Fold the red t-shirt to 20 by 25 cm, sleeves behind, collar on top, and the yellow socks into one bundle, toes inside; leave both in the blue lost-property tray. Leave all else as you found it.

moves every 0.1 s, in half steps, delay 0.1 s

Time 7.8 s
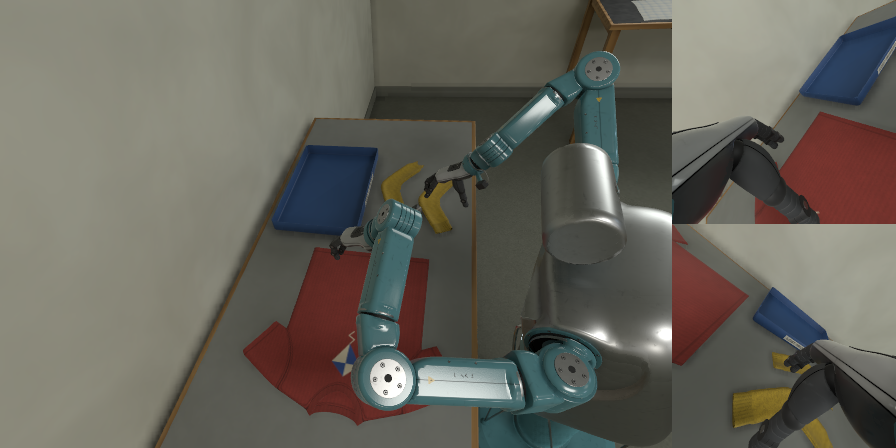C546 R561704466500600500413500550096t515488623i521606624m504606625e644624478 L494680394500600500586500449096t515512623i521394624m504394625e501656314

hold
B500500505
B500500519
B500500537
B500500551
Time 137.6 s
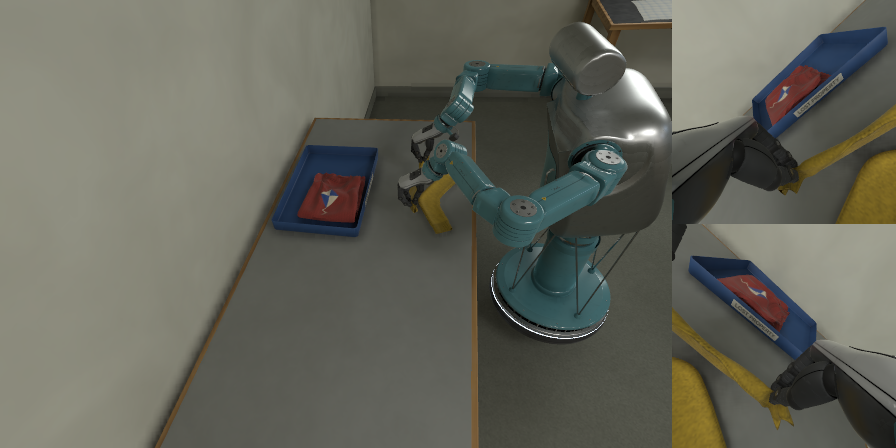C546 R554714530500600500405500532000t516539626i522551626m507551625e608672588 L537714476500600500599500485000t515463625i522451625m505451625e587668402

L507500490
hold
hold
hold
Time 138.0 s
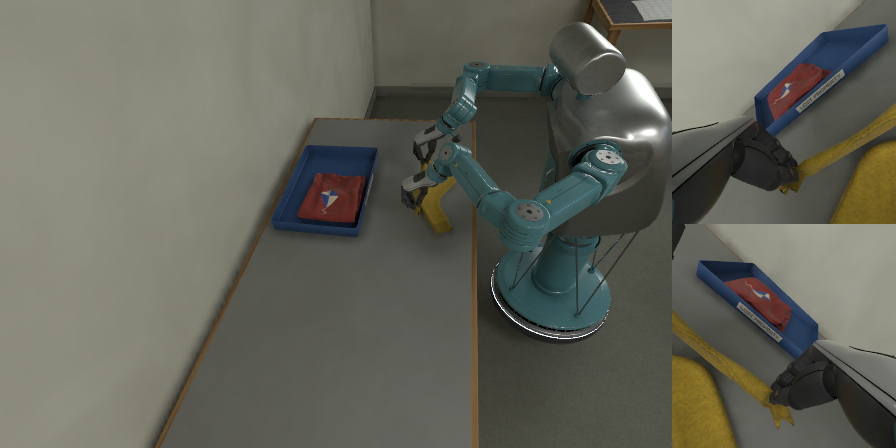C546 R554714528500600500405500532000t516539626i522551626m507551625e607672587 L538714474500600500599500486000t515463625i522451625m505451625e588668401

Lm500512493
hold
hold
R502502501
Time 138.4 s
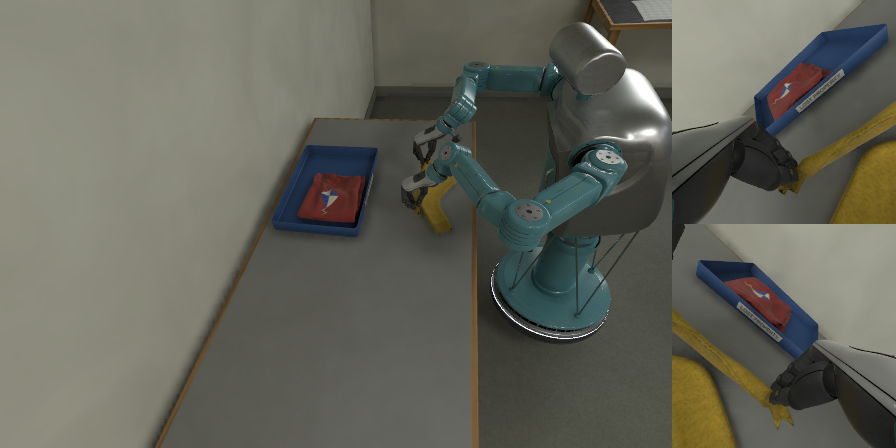C546 R554714528500600500405500532000t516539626i522551626m507551625e607672587 L538714474500600500599500486000t514463625i522451625m504452625e588668401

hold
hold
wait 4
R504500498500498500500 L504500498
R512500496 L512500496
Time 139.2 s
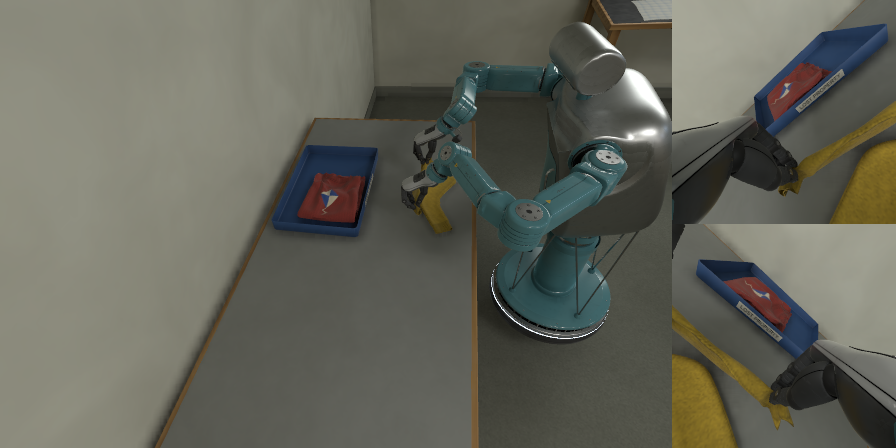C546 R555714528500600500405500531000t516539626i522551626m507551625e607673588 L538714474500600500599500486000t514463625i522451625m504452625e588668401

R521502495 L520502492
R524504493e502496504 L527504489500498500500
R530506491 L532506488
R534508489500498500500 L534510489500498500500
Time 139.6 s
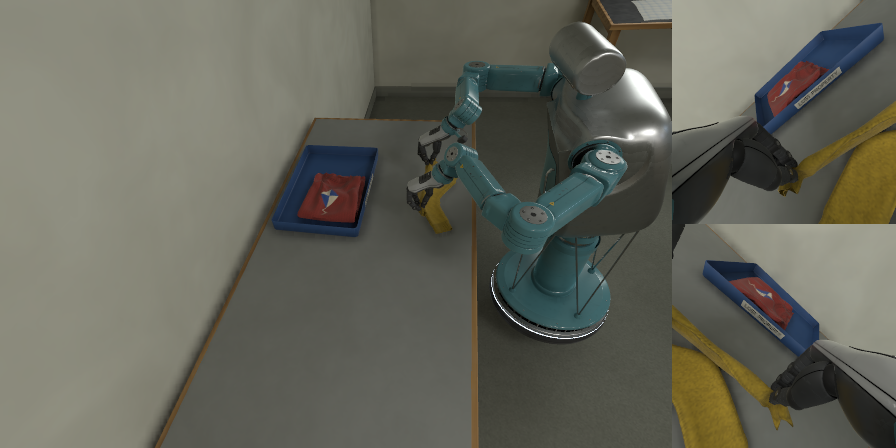C546 R560715527500600500405500531000t516539626i522551626m507551625e608672588 L544715472500600500599500486000t514463625i522451625m504452625e590668398

R534512489 L534512489
R530516491 L533514491
R530520491 L530520491
R528524490 L530524491
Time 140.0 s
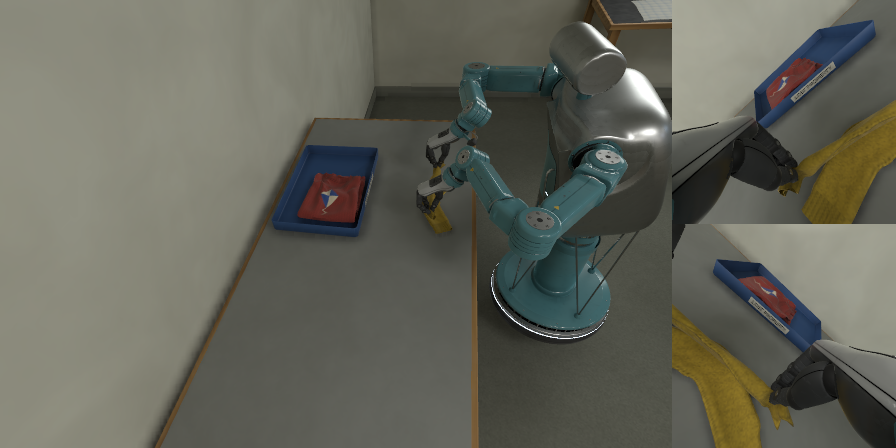C546 R567718525499600500405500530000t516539626i522551626m507551625e608675588 L550718470500600500599500487000t514463625i522451625m504452625e593670395

R527528492 L527528492
R523532494 L526532494e508506491
R521534495 L522534496
R519532496 L519532496
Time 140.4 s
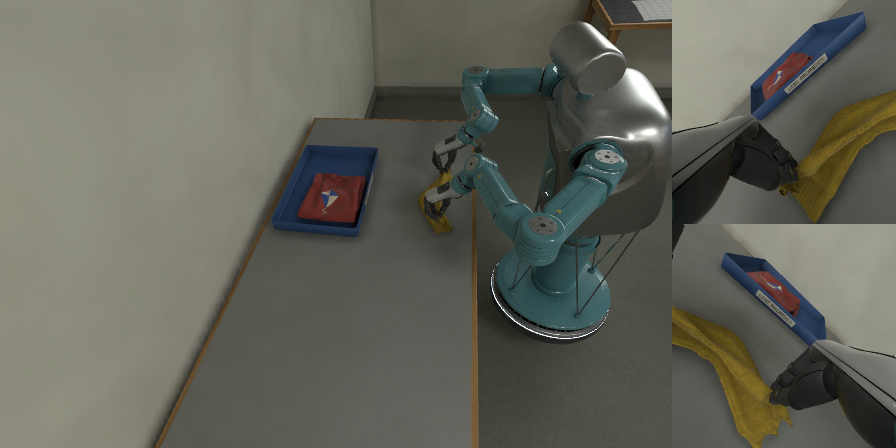C546 R572724523500600500405500530000t516539626i522551626m507551625e608679588 L556724468500600500599500487000t514463625i522451625m504452625e594672393

R517530497 L515532496
R511528498 L512528496
R508522498 L508522498
R507516497 L506516499
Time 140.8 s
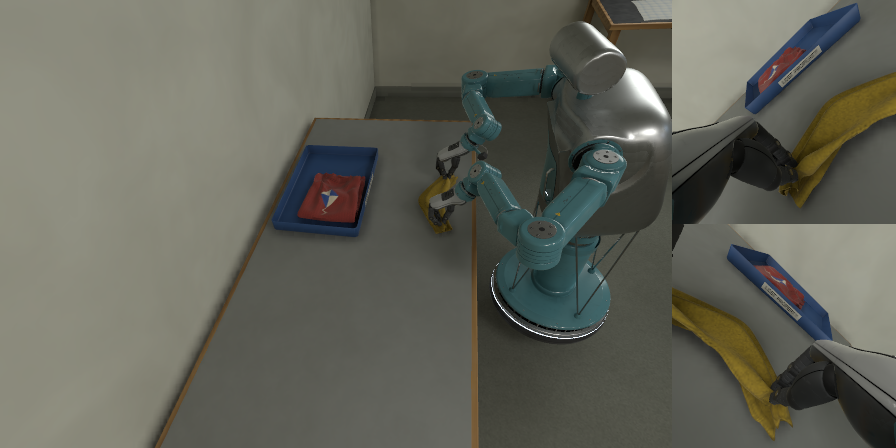C546 R574730523500600500405500530000t516539626i522551626m507551625e608682588 L559730468500600500599500487000t514462625i522451625m504452625e595675392

Re499498502 L503508499
R500504500
hold
hold
